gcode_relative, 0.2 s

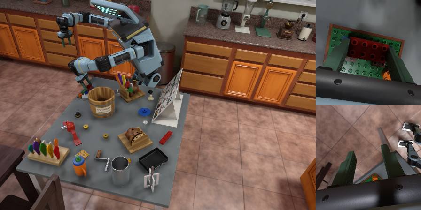R 541 -257 282, 0 -1 -100, -95 -31 0, 44. L 484 127 73, -35 31 -89, 67 74 -1, 63. Base. Camera 785 1766 1202, -40 -67 -63, -88 47 7

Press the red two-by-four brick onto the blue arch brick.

T2 G91 G1 X0.0 Y0.0 Z-4.7 A0.0 B0.0 C0.0 S52.7
